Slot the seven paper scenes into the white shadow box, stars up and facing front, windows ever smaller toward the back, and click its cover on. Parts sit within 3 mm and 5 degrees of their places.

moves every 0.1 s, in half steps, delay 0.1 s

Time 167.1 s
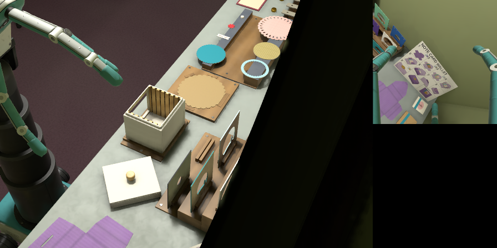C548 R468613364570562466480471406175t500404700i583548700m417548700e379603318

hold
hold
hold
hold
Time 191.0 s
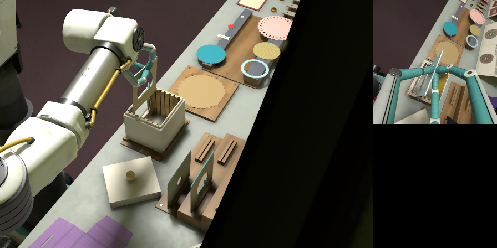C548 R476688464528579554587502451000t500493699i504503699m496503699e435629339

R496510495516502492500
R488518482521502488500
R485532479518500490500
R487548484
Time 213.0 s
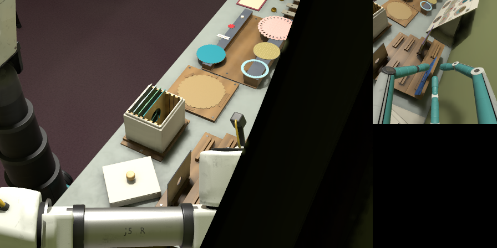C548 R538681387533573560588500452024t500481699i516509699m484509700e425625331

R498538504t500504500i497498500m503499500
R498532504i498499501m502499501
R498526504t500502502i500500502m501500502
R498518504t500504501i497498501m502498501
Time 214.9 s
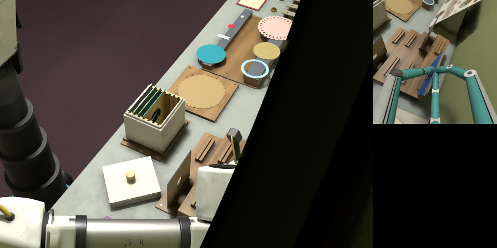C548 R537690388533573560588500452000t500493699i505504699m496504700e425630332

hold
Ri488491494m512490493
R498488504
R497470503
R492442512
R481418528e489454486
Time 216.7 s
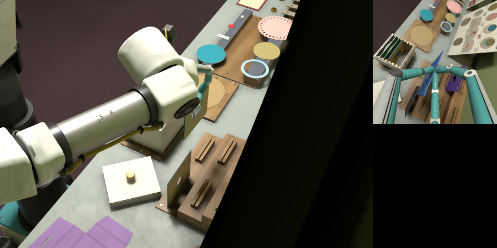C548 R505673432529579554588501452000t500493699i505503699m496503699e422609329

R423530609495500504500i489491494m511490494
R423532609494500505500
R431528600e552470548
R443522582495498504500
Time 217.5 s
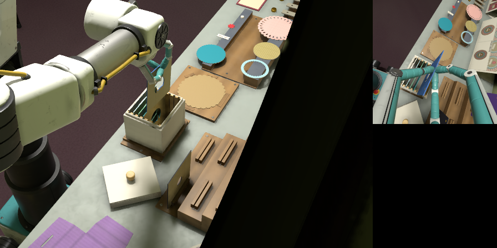C548 R485682459525583550588502452000t500493699i505503699m496503699e437599342

hold
R500498503
hold
hold
R500500503
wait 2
R503520503
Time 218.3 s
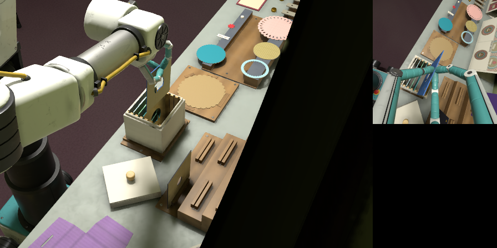C548 R485682459525583550588502452000t500493699i505503699m496503699e437599342

R503536503501498502500
R503538503
R502524506
R502510509503500497500
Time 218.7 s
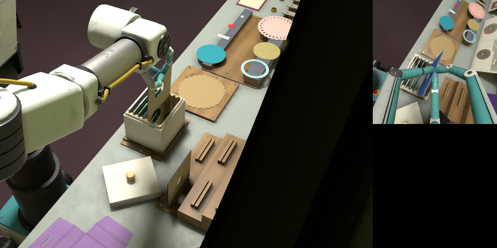C548 R486687459524583551588503453000t500493699i505503699m496503699e438603342

R499506508506500495500
R493510495514500491500
R488516482521500488500
R487532477518500490500
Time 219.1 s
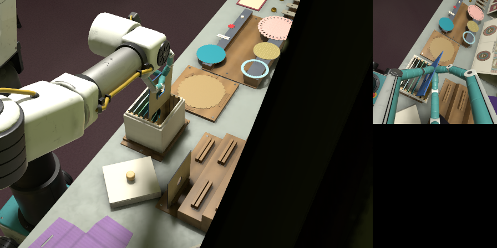C548 R486689460526580554588503453000t500493699i505503699m496503699e437606341

R489548486
R495576497e493552495
R500598503i490491495m510489494e506556508
R498590504e505550506
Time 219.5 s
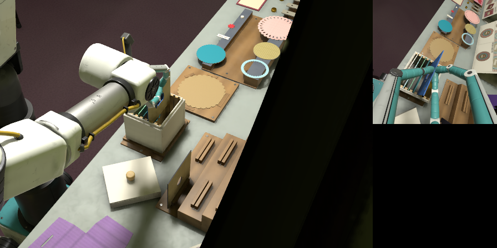C548 R484697457529574561588503454000t500493699i505503699m496503699e431616335

R500564503t500509497i493493497m508492496e501540504
R498532501t500503499i497498499m503498499e497520500
Rt500499500i500501500m500501500
Ri501501500m499501500
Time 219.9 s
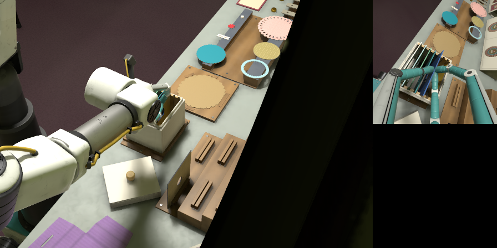C548 R484710457529574561588503454000t500492700i505503699m496503699e432623337

Rt500499500i502501500m498501500
Rt500498500i502501500m498501500
R498498504
hold
Rt500499500
Rt500498500
hold
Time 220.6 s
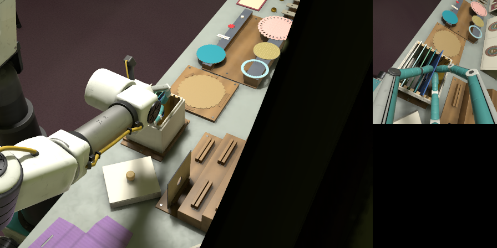C548 R484710457529574561588503453006t500490700i508505699m493505699e433623337

Rt500498500
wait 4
R495500504
hold
hold
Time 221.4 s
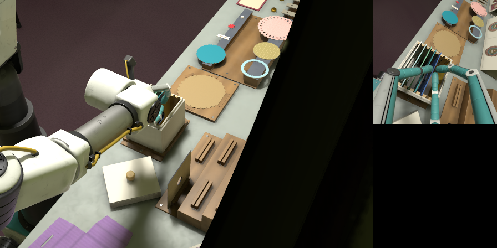C548 R484710457529574561588503453006t500489699i508505699m493505699e432623337

hold
R503472500t500495501i503502500m497502500
R513448494t500488501i508505500m492505500
R545434479500500497500m492504500
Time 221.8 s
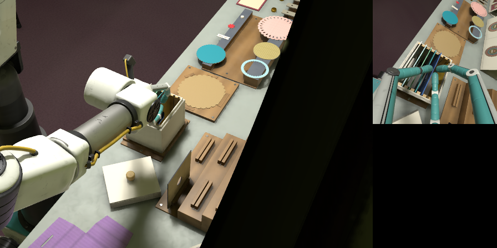C548 R484708457529574561588503453010t500486699i509505699m491506699e432623337

R575442462502500496500t500496500m494503500
R601456446t500502500i502501500
R609464440505502496500
R611470440
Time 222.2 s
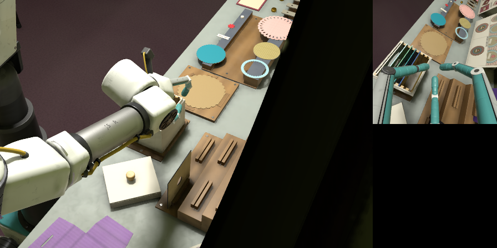C548 R498699449530573561588502453025t500480700i516509699m484509699e430620334

R611472440503502495500e496536501
R611472440e508530509
R613472439503502495500e514526514
R611474440503502495500e518526519
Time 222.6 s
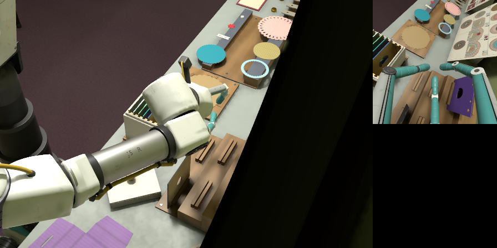C548 R518694438532572562588502453025t500481700i516509699m484509699e429626335

R608474443503502495500e526522525
R592478451
R571480463502502496500
R540488480
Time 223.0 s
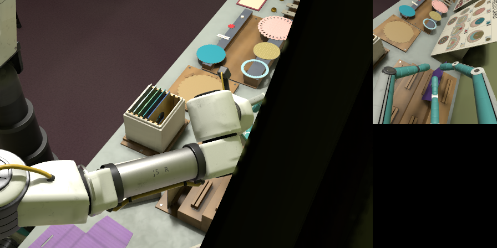C548 R537690428533569564588501453025t500481700i516509699m484509699e434629339

R516494492
hold
R500496503499500498500
hold
R500500503t500503500i498499500m502499500
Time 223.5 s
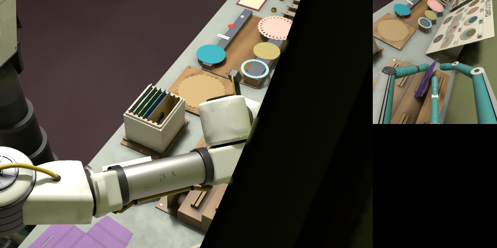C548 R541689426535569564588500452025t500481700i516509699m484509699e436630341

R500514503t500504499i496497499m505497499
R503530503t500502500i499499500m501499500
R503538503t500503499i496498499m504498499
R504536502t500502501i499500501m501499501
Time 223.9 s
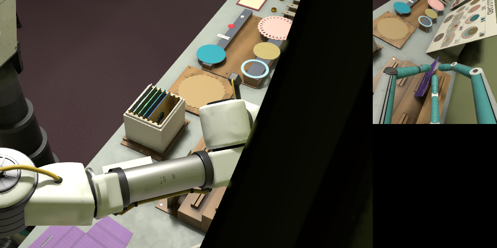C548 R541692426535569564588500452018t500484699i513508699m487508699e436632341

R501532502t500504500i497498500m503498500
R500528503t500504501i497498501m503498501
R498518504t500505500i496498500m504498500
Rt500505500i496498500m504498500
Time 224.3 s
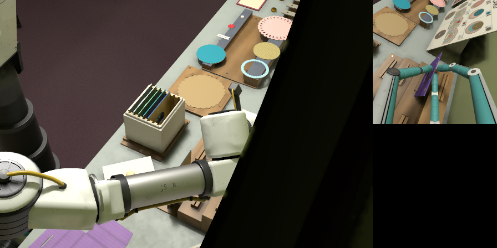C548 R542698426535569564588500452010t500489700i510506699m490506700e436636343

R498500501t500506500i496497500m505497500
Rt500502500i496497500
Rt500500499i496497500m500499500
Rt500504499i498498499m502498499
Rt500509497i495496497m507496497
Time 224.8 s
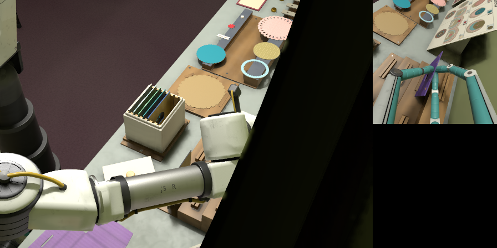C548 R542699426535569564588500452003t500491700i506504700m493504700e436636343

Rt500513496i491494495m512493495
Rt500514495i487491494m515490493
Rm513490493
Ri488490494m513490494
Rt500512495
R500496503m512490494
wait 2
R500480503
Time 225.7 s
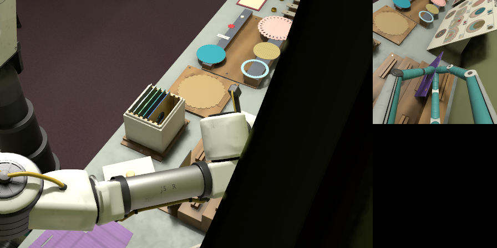C548 R542698426535569564588500452000t500494699i505504699m496504699e436636343

R494462505
R466452522496500501500
R433456544494500502500e482448471
R405464561493500503500e476440468
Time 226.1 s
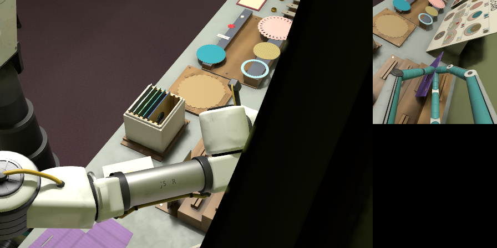C548 R540694427535569563588500452000t500494699i505504699m496504699e435633341

R393470569493500503500e476440471
R389474570493498503500e482438478
R387476571491498505500
R387478571491498505500i489489494m512489494
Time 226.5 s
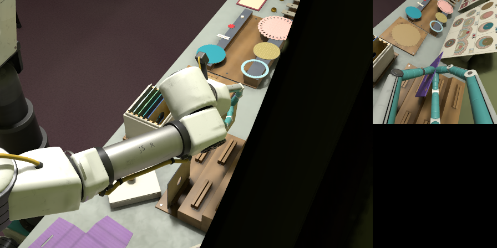C548 R523689437534573560588499452000t500494699i505504699m496504699e432621336

R387478574491500505500
R389478572491500505500
R392478570492500506500e514424520
R407482560494498505500e512436518
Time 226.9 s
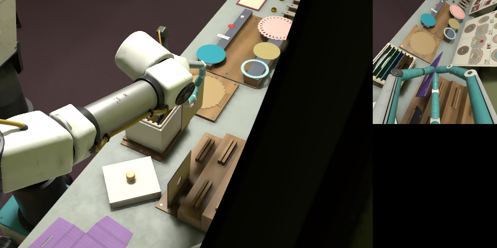C548 R503685449533576556588498452000t500494699i505503699m496503699e432608337

R427486546495498504500e512452521
R456490528e505480509
R480496514497500503500
R494498505
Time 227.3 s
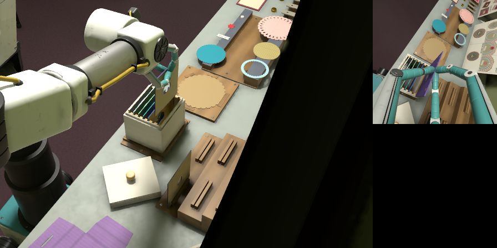C548 R489683457531579553588498453000t500494699i505503699m496503699e435598340

hold
hold
R498500504501500502500m511489494
R501506504503500503500
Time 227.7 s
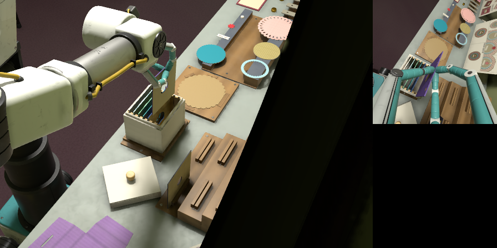C548 R488683458530579553588498452000t500494699i505503699m496503699e435597341

R500520503
R500530503
R500528503
R502520506
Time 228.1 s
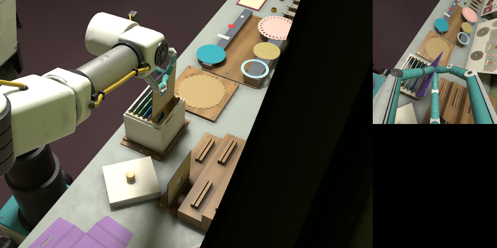C548 R488686458529579554588500452000t500493700i505503699m496503699e436600341

R502510509503500500500i490490495
R501508507507500497500
R495510497516500492500
R486516483521500488500
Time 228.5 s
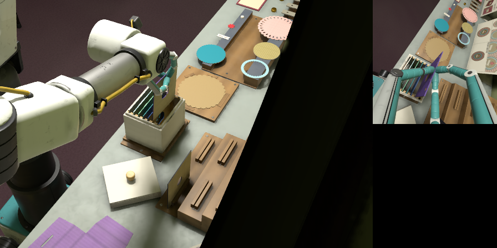C548 R489689459530577556588500452000t500493700i505503699m496503699e436603341

R485532479517500489500
R489548486e474546477
R495576497503500497500e496546495
R498596501
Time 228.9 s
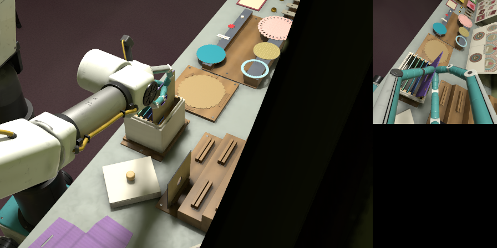C548 R487695455534570563588500453000t500493700i505503699m496503699e430612334

R498588504
R498564504t500510497i493492497m508491496
R498532504t500503499i498497499m503497499
Rt500499500i501500500m499500500
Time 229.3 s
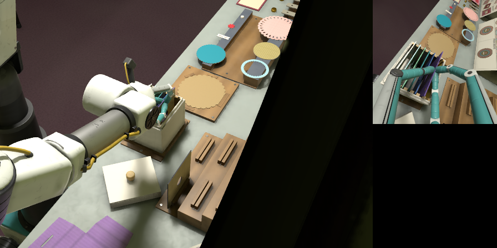C548 R487709456534570563588500453000t500493700i505503699m496503699e431621335

Rt500499500i501501500m499501500
Rt500499500i502501500m498501500
Rt500498500i502501500m498501500
Rt500497499i503501499m497501499
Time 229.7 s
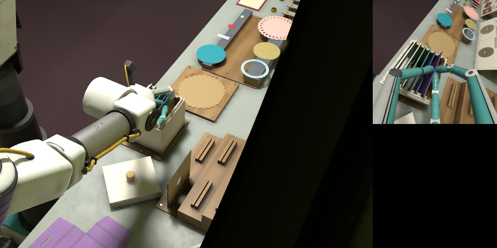C548 R487710455534570563588500452004t500491700i507505699m494505700e431622336

hold
Ri501500500m499500500
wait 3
Rt500499501
hold
hold
R498500504
hold
hold
R497478500t500493500i505503500m495503500
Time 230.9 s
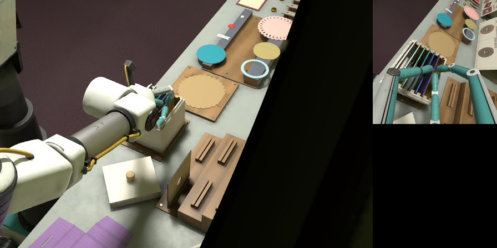C548 R487710455534570563588500452008t500489700i509505699m492505699e431622335

R500458490t500490500i507504500m492504500
R507450461497500500500
R514462429496500501500t500498500
R520480404495500504500
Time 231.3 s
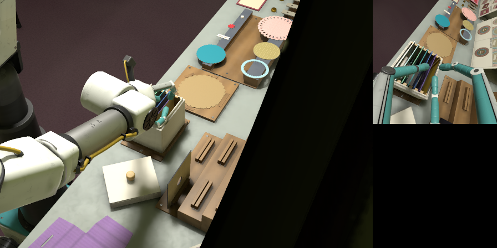C548 R488704451534571562588500452025t500479700i515509699m484509699e429618333

R523494391495500504500t500502500
R521502390495500504500
R523506389496500501500
R523506391496500501500
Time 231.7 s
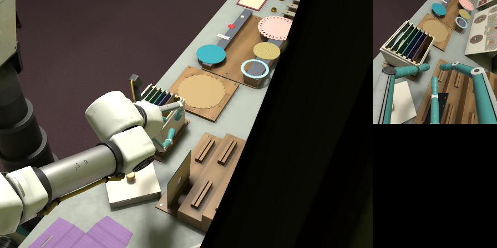C548 R492703431532573560588500452024t500481700i516509699m484509699e416620325

R521506396496500501500
R519504412496500501500e460510486
R514502435496500501500e471504490
R509500464
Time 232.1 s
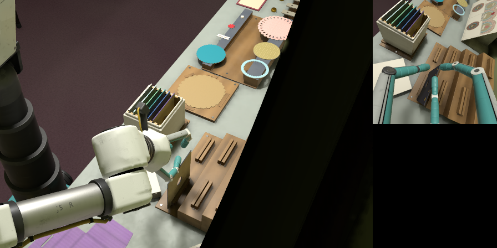C548 R496704413532575559588500452024t500481700i516509699m484509699e405624321

hold
hold
hold
R500514503t500503500i498499500m502499500
R500530500t500504499i496498499m504498499
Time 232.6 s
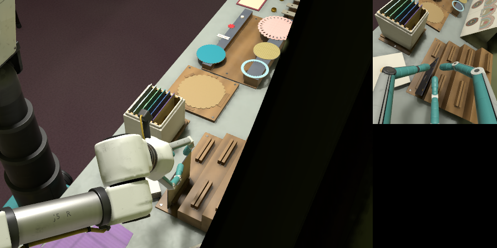C548 R497705410531575558588500452024t500481700i516509699m484509699e403624320

R502540499t500508498i491495497m509495497
R503536500t500503500i497498500m503498500
R501532502t500503501i499499501m502499501
R500528503t500502501i500500502m500500502
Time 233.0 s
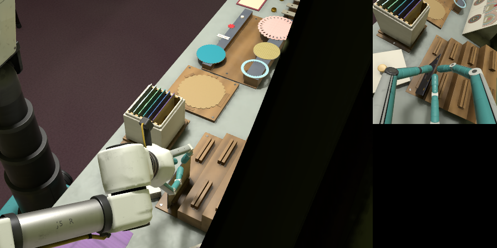C548 R497711409531575558588500453010t500488698i509505697m490506698e404627321

R498518501t500504501i498499501m503498501
R498508501t500505500i497498500m504498500
Rt500505500i496498500m504497500
R498498504498500501500t500502500i496498500m505497500
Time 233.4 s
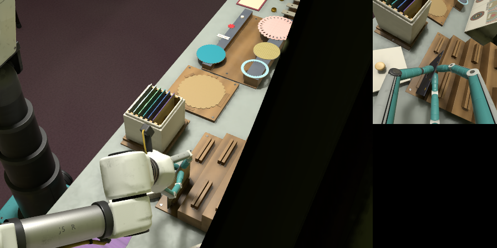C548 R497715409531575558588500452006t500491700i509505699m492505700e404630321

Ri496497500m500499500
Ri495497500
Rt500504498i498498498m504497498
Rt500509497i494495497m510494496
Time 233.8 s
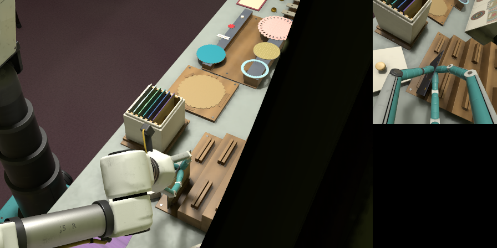C548 R497715409531576558588500452003t500492700i505504700m493504700e405629321

Rt500512495i489492494m515491493
Rt500513495i487491494m515490493
Rm513490494
R500496503
Rt500511496
R501496502
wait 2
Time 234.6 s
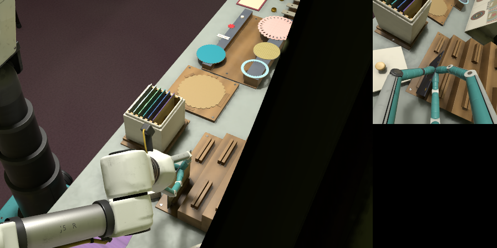C548 R497714409531576557588500452000t500494699i505504699m496504699e405629321

hold
R498482504
R498466507
R496446527497500500500e505464496
R492436550496500501500e523448502
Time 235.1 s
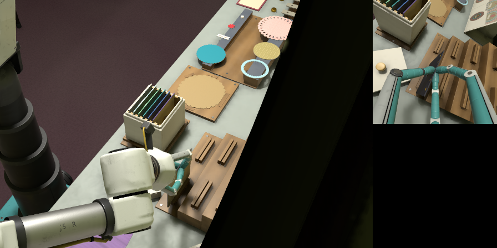C548 R497712409531576558588500453000t500494699i505504699m496504699e405628321

R491428577494500502500
R489428594493500503500
R488432603491500505500
R488434605491498505500
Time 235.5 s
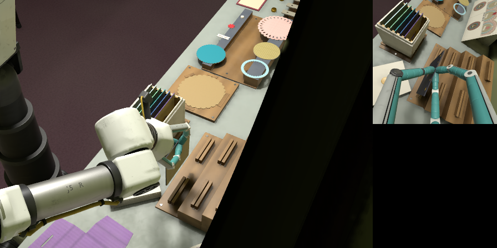C548 R496701420531578555588499452000t500494699i505504699m496504699e411618323

R486434604491498505500e572420547
R486434604491500505500e570420551
R486440607491500505500e573418564
R486450607491500505500i488490494m512489494e571432569
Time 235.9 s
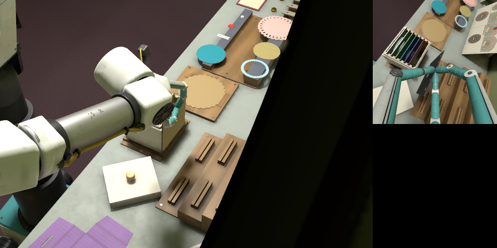C548 R494690438528581551588499453000t500494699i505504699m496504699e425603332

R488468593493500503500
R490480573494500502500
R491488543
hold
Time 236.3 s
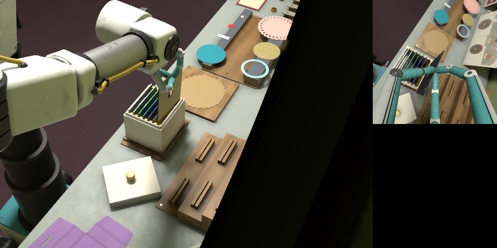C548 R492683454526584547588499453000t500493699i505504699m496503699e437592344

hold
R498498501
hold
R500502503
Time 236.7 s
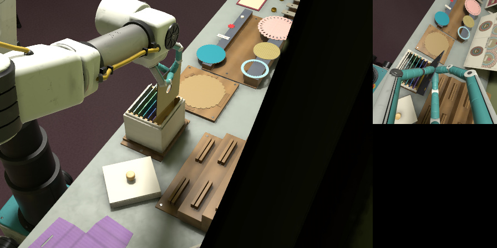C548 R491682456526585546588498453000t500493699i505504699m496503699e438591346

R500518503500498500500
R501534502
R503536503
R502524506
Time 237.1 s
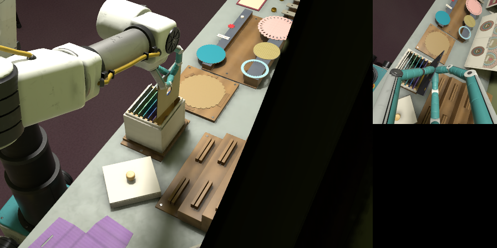C548 R491685456526585547588499453000t500493699i505504699m496503699e439593346

R502512509503498497500
R501506507507500497500
R496510495516500492500
R488516482521500488500e453546445
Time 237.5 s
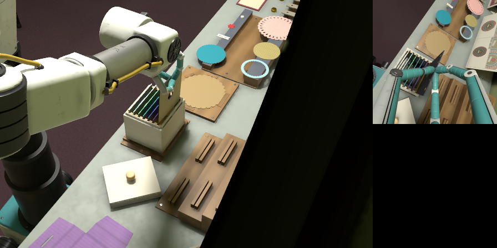C548 R492689457526583548589499454000t500493699i505504699m496503699e440596346

R485532479517500489500
R487548484m511489495
R495576497
R498596501
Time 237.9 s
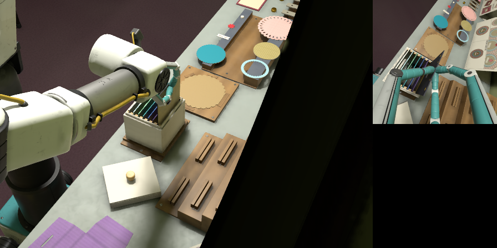C548 R490693454531577556589498454000t500493699i504504699m495503699e434604339

R498588504e512552506
R498560504t500509497i491492496m509492496e509538508
R498530504t500503499i497497499m503497499e504520505
R498512504t500499500i500501500m499500500e499510498
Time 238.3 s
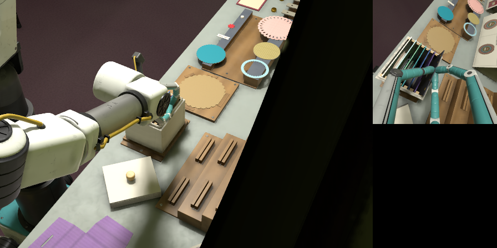C548 R490708454531576557589499454000t500493699i505503699m495503700e437613340

Rt500499500i501501500m499501500e497502497
Rt500499500i502501500m498501500
Rt500498500i502501500m498501500
Rt500498500i503501500m497501500
